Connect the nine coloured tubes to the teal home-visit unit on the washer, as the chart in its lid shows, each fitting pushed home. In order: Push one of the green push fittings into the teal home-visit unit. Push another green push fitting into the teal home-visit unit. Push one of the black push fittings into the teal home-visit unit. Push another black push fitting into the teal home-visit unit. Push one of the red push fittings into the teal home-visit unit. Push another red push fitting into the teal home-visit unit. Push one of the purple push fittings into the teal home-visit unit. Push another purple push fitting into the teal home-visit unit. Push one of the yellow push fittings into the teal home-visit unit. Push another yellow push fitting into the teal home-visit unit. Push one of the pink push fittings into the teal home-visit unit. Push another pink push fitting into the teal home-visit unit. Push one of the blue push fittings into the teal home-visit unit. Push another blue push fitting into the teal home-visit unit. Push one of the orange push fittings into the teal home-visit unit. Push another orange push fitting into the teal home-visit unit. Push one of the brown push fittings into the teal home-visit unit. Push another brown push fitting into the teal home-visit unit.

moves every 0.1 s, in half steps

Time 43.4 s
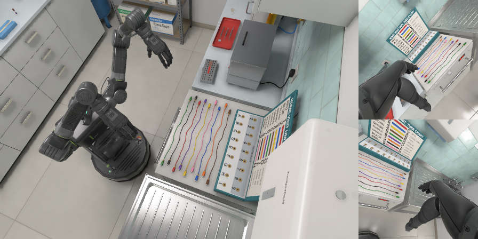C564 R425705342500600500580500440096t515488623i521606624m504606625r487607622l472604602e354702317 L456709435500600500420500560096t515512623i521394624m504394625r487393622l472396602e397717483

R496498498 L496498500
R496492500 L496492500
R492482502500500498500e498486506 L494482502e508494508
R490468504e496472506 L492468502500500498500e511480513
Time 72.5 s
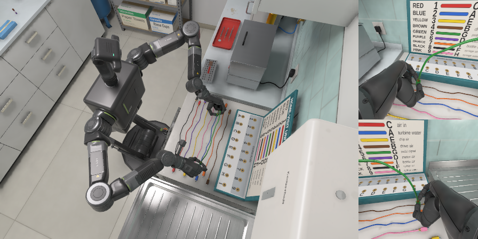C564 R509766315543581539571496430003t517534607i519557608m507546562r490544556l478542551e407711269 L533766382512580441401503485002t519466607i518443608m506454562r490456555l478458551e499710483

B500472500
B500476500
R496500494502500498500 B500487500
hold
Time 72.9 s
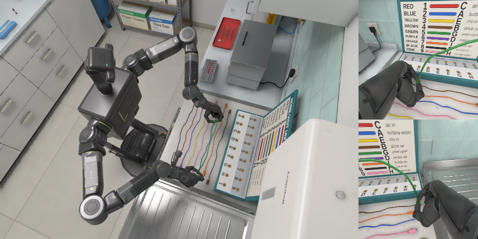C564 R505766304544580541571497429003t517534607i519557608m507546562r490544556l478542551e404712260 L529766371512581442401504485002t519466607i518443608m506454562r490456555l478458551e496710474

hold
R503494514 Lt500488493
hold
hold
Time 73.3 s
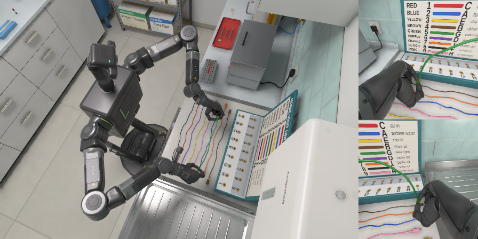C564 R506766308544580540571496430003t517534607i519557608m507546562r490544556l478542551e404712261 L530766374512580441401503485002t518466606i518443608m506454562r490456555l478458551e496710475

hold
hold
hold
R500496504 L500498502
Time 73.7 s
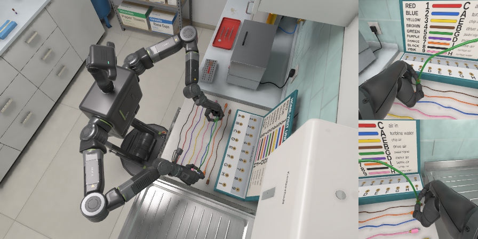C564 R506766307544580540571496430003t517534607i519557608m507546562r490544556l478542551e404712260 L530766373512580442401504485002t518466606i518443608m506454562r490456555l478458551e496710474

R508494508 L510496492
R521492511t501512493 L521494479
R535494514 L534494466
R545494516 L546494458
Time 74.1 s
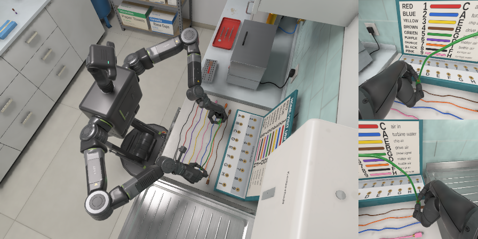C564 R511765309544580540571497430002t517534607i519557608m507546562r490544556l478542551e408711262 L535765368512580442401503485002t518466606i518443608m506454562r490456555l478458551e497710470

R555496519 L555494447e517492439
R563500521 L563496439
R567508521 L569502434t501486491i503513491
R571514518t501512493i502488492 L573508432t501483490i503516490
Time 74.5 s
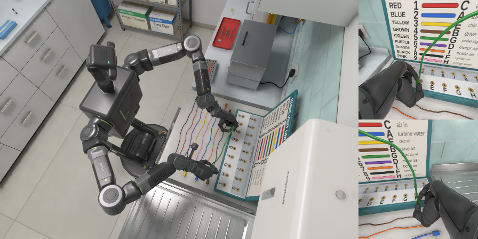C564 R524766313544580540571497430002t516534607i519557608m507546562r490544556l478542551e420711267 L549766356511581442401503485002t518466606i518443608m506454562r490456555l478458551e501710457

R571518516t501515491i503486490e564506537 L573514430t501481488i504518488e512518413
R571522514t502517490i501484489 L571520430500500500500t502479486i504520486e507520408
R565524511t504519489i500483488 L565526437t503477484i504522483e502526414
R557524509t505521487i503480485 L559528445t504476483i505523482e498532418
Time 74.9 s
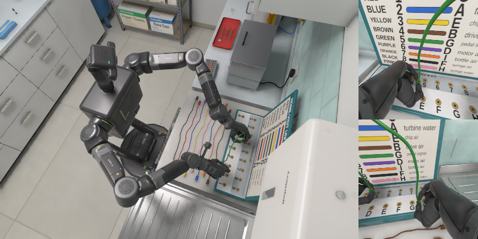C564 R539771315544580541571497430002t514534607i519557609m507546562r490544556l478542551e432713274 L563770342510581442401502486002t517465606i519442608m506454562r490456555l478458551e502715439

R546522508t506523484i505478482 L550526453500500498500
R540520508t506525483i505477481 L540522462
R530514504 L529520473
R522510505t505521486i504480484 L521516481
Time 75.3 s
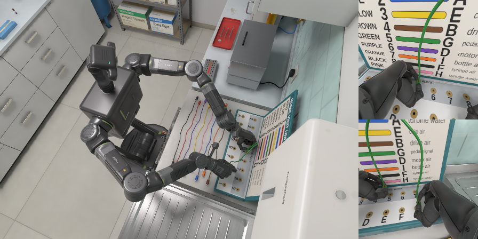C564 R547776316544580540571497430002t514534607i519557609m507546562r490544556l478542551e439716280 L571776334510581442401503486002t517465606i519442608m506454562r490456555l478458551e501721426

Rt505517490i503483488m500500499r499500498l500500499 L512508491
Rt504512493i502487491 Lt503479486i504520485
Ri502488492r500500499 L498496502t502484490i503516489m500500499r499500499l500499499
Lt501488493i502513492
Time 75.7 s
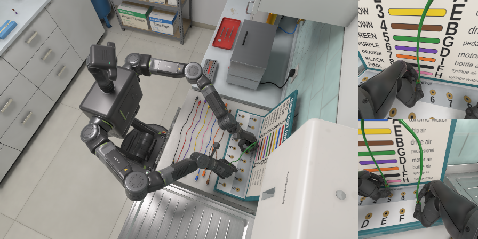C564 R547776316544580540571496430002t515534607i519557609m507546561r490544555l478542550e440717281 L572776333511581442401503486002t517465606i519442609m506454562r490456555l478457550e501723424

Lt501489493i502512492
Lt501489494l500501500
hold
hold
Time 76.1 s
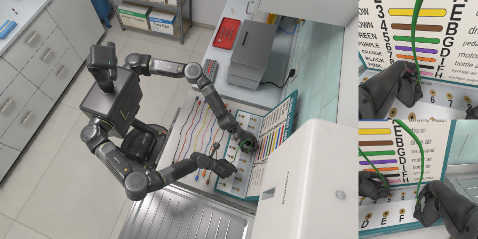C564 R547776316544580540571496430002t515534607i519557609m507546561r490544555l478542550e440717281 L572776333511581442401503486001t515465606i524443608m506454561r489456555l477458550e501723424

Rm500499501r500500501l500500501 Lt503489494m500500501r500500501l501500501
hold
R500498502 L498498502
R500506502504500494500 L498506504496500500500
